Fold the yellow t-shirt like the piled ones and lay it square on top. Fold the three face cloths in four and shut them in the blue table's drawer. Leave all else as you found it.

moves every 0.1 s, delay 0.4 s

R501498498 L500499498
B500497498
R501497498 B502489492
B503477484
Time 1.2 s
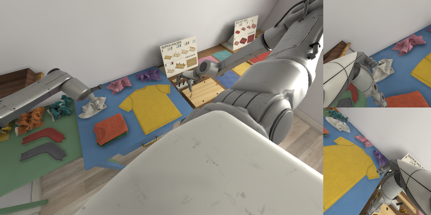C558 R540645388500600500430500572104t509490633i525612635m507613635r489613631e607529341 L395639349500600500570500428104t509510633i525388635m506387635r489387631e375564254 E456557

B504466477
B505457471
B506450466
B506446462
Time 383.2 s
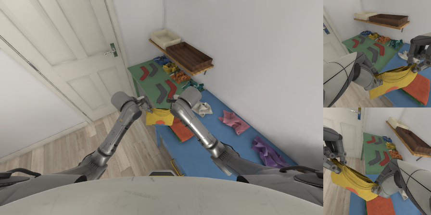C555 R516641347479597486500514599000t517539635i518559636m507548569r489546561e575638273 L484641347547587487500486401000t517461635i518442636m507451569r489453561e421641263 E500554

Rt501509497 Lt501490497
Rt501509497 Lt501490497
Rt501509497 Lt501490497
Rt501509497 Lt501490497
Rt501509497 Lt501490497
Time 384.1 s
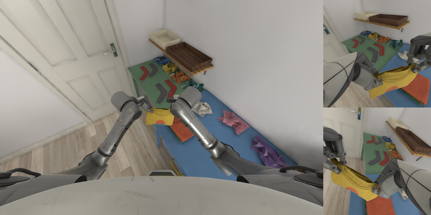C555 R516641347479597486500514599000t517539634i518559636m507548569r489546561e575638274 L484641347547587487500486401000t517460635i518442636m507451569r489453561e421641264 E500554

R523499497498495499500t501509497 L525500489498494500500t501490497e502498507
R522499497498495499500t501509497 L523500489498495500500t501489497i502509497e501497509
R522499497498494499500t501509497 L522501490498495499500t501488496i502511496e501497510
R522498497498494500500t501509497 L523500490498495499500t501486496i502513495m500500499e502497511
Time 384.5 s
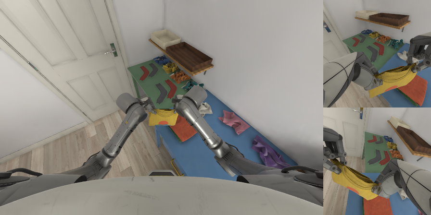C555 R522641346480597483495516599000t517539635i518559636m507548569r489546561e579638273 L490642344548587488505484401000t517460635i518442636m507451569r489453561e425642263 E500554

R522498497498494500500t501509497 L523500489498494499500t501490497i501509497e504497512
R522499497498494500500t501509497 L524500489498494499500t501490497e506497513
R521499497498494499500t501509497 L524500489498494499500t501490497e507496514
R521499497498494499500t501509497 L523500489497494500500t501490497m500500501e509495514
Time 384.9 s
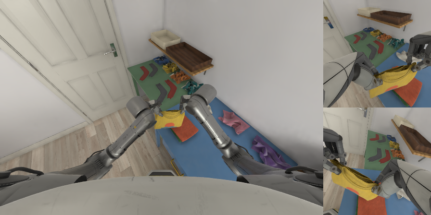C555 R532641345483596479487519597000t517539634i518559636m507548569r489546561e587636271 L500642340549586490513481403000t517460635i518442636m507451569r489453561e426641266 E500554

R521499497497493499500t501509497 L522501489497493500500t501490497e510495514
R521499497497493500500t501509498 L522501489497493499500t501490497e511496514
R520499497497492500500t501509498e522489501 L522501489497493499500t501490497e513496514
R519499497497492499500e530483503 L522502489497492500500t501490497e514495514
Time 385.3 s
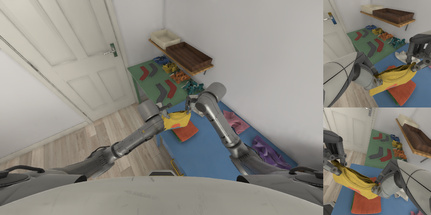C555 R541641344485596475478522595000t517539634i518559636m507548569r489546561e594634270 L511642336551586492522478405000t517460635i518442636m507451568r489453561e428640271 E500554

R519499497497492499500t501510497i502490497e529481503 L522501489497492499500t501490497e514494514
R519499496497493499500t501510497 L522502489497494499500t501490497e513494514
R519500496498495499500t501509497i502491497 L521502489497495499500t501490497e516496509
R518501496498495498500t501509497i501491497 L521503488497495499500t501490497e521500501
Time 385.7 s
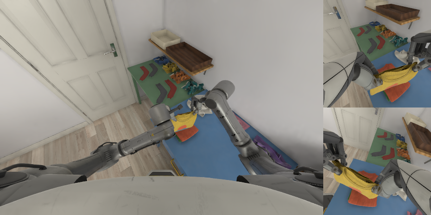C555 R550641343489594469468526591000t517539635i518559636m507548569r489546561e602630269 L520643332552585494532474409000t517460635i518442636m507451569r489453561e432638276 E500554

R518502496497494498500t501509497 L521503488497494498500t501490497e524502494
R518503496497493498500t501509497 L521504488497493498500t501490497e524503492
R516505496496493498500t501510497 L520505488497493498500t501490497
R513506496496492498500t501510497e512489502 L518506489496493498500t501490497e519501494
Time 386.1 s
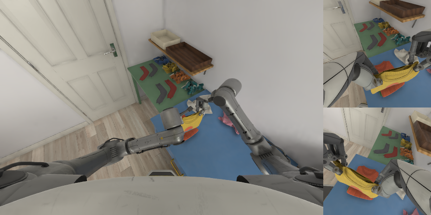C555 R559642341494593465460530587000t517539635i518558636m507548569r489546561e612624269 L530645328554584495540470414000t517460635i518442636m507451569r489453561e438636281 E500554

R508503497497494499500t501510497e512488503 L511504492497494498500t501490497e511499500
R502501498t501510497e507493502 Lt501490497
Rt501510497 L499500499t501490497
Rt501510497 Lt501490497
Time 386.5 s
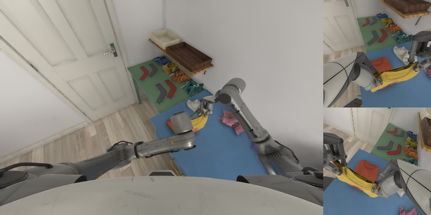C555 R566644340500591460452536580000t517539635i518558636m507548569r489546561e616621268 L539647323556583497548464420000t517460635i518442636m507451569r489453561e448637278 E500554

Rt501510497 Lt501490497
R500499498t501510497 Lt501490497
Rt501510497 L499499498t501490497
Rt501510497 L498499497t501490497
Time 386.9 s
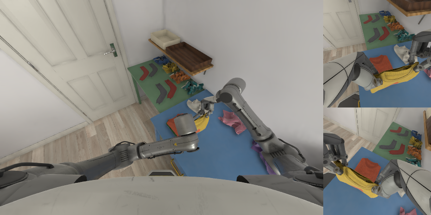C555 R568644339502591458449537578000t517539635i518558636m507548569r489546561e619618269 L541648322558582497550462422000t517460635i518442636m507451569r489453561e451637278 E500554

Rt501510497 Lt501490497
Rt501510497 Lt501490497
Rt501510497 Lt501490497
Rt501510497 L499499499t501490497
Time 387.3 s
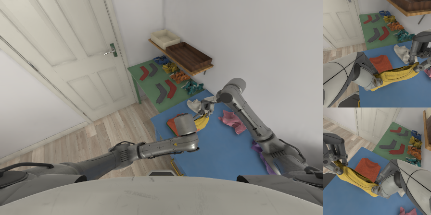C555 R568645339502591458450537578000t517539635i518558636m507548569r489546561e619618269 L541648322558582497550462422000t517460635i518442636m507451569r489453561e451637278 E500554

Rt501510497 Lt501490497
Rt501510497 Lt501490497
Rt501510497 Lt501490497
Rt501510497 Lt501490497
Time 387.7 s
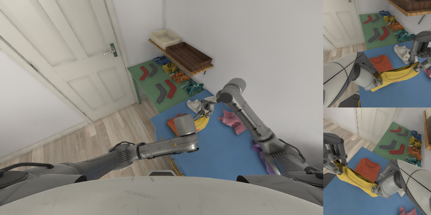C555 R568644339502591458450537578000t517539635i518558636m507548569r489546561e619618269 L541648322558582497550462422000t517460635i518442636m507451569r489453561e451637277 E500554

Rt501510497 Lt501490497
Rt501510497 Lt501490497
Rt501510497 Lt501490497
Rt501510497 Lt501490497
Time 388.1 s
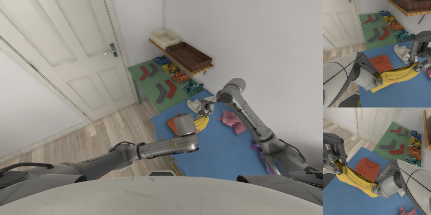C555 R568645339502591458450537578000t517539635i518558636m507548569r489546561e619618269 L541648322558582497550462422000t517460635i518442636m507451569r489453561e451637277 E500554

Rt501510497 Lt501490497
Rt501510497 Lt501490497
Rt501510497 Lt501490497
Rt501510497 Lt501490497
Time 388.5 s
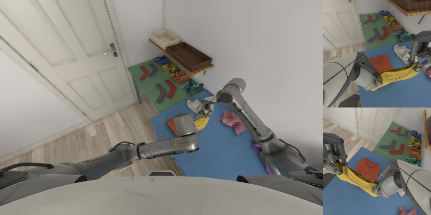C555 R568645339502591458450537578000t517539635i518558636m507548569r489546561e619618269 L541648322558582497550462422000t517460635i518442636m507451569r489453561e451637277 E500554

Rt501510497 Lt501490497
Rt501510497 Lt501490497
Rt501510497 Lt501490497
R498500500t501510497 L498499500t501490497
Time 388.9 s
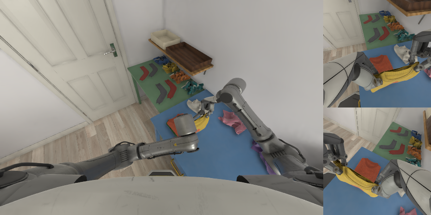C555 R568645339502591458450537578000t517539635i518558636m507548569r489546561e619618269 L541648322558582497550462422000t517460635i518442636m507451569r489453561e451637277 E500554

R495503504500499499500t501510497 L496503504500499500500t501490497
R492506509499498498500t501510497 L493507509499498500500t501490497
R490508512t501510497 L491509511499498499500t501490497
R490509513499498499500t501510497 L491509511499499499500t501490497
